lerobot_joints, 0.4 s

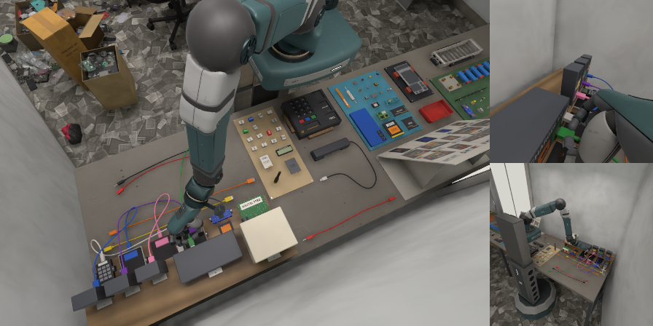R joints 56 59 111 -39 45, 408 -456 917, 53 -3 -85, 0 -100 3, 5, tips 16 31 108, 18 57 110, 7 45 62. Torso joints 801. Base. Camera 520 -355 1690, -33 18 -93, 40 92 3
{"j1.pos": 56.0, "j2.pos": 59.3, "j3.pos": 111.3, "j4.pos": -39.3, "j5.pos": 44.5, "grip.pos": 5, "thumb_x.pos": 15.9, "thumb_y.pos": 31.4, "thumb_z.pos": 108.0, "index_x.pos": 18.4, "index_y.pos": 57.1, "index_z.pos": 109.9, "middle_x.pos": 6.7, "middle_y.pos": 45.1, "middle_z.pos": 62.3, "t1.pos": 801.0, "forward.pos": 0.0, "left.pos": 0.0, "turn_left.pos": 0.0}

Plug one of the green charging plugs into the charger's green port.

{"j1.pos": 55.9, "j2.pos": 59.5, "j3.pos": 111.6, "j4.pos": -40.0, "j5.pos": 44.3, "grip.pos": 10, "thumb_x.pos": 16.1, "thumb_y.pos": 26.4, "thumb_z.pos": 109.0, "index_x.pos": 18.3, "index_y.pos": 61.4, "index_z.pos": 110.1, "middle_x.pos": 6.7, "middle_y.pos": 45.1, "middle_z.pos": 62.2, "t1.pos": 800.9, "forward.pos": 0.2, "left.pos": 0.0, "turn_left.pos": 0.1}
